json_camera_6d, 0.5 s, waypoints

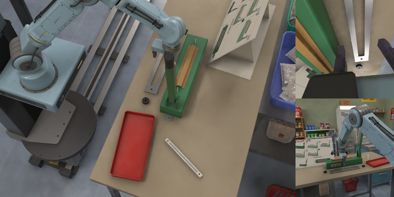R 94 -157 1498, 4 46 89, -94 -30 19, 64. Base. Camera 1329, -3 -46 -89
{"arm": {"position": [0.094, -0.157, 1.498], "rotation": [-0.350, 0.839, -0.417, -0.936, -0.296, 0.190], "gripper": 0.064}, "base": [0.000, 0.000, 0.000]}

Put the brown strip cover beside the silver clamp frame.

{"arm": {"position": [0.190, -0.207, 1.460], "rotation": [-0.349, 0.839, -0.417, -0.936, -0.296, 0.188], "gripper": 0.032}, "base": [0.000, 0.000, 0.000]}
